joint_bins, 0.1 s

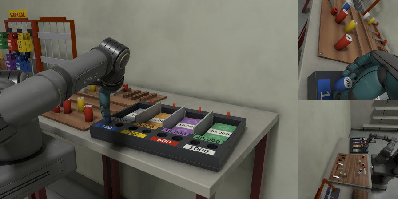R joints 130 88 108 136 -50 76 -44, 273 -118 51, -2 0 -100, 61 79 -2, 31, tips 13 19 105, 18 61 106, 3 63 106. Torso joints 439. Base. Camera -234 -670 324, 76 59 -29, 61 -79 -1

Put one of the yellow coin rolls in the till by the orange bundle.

128 128 128 128 128 128 128 84 128 128 128 128 128 128 128 128 128 128 128 128 128
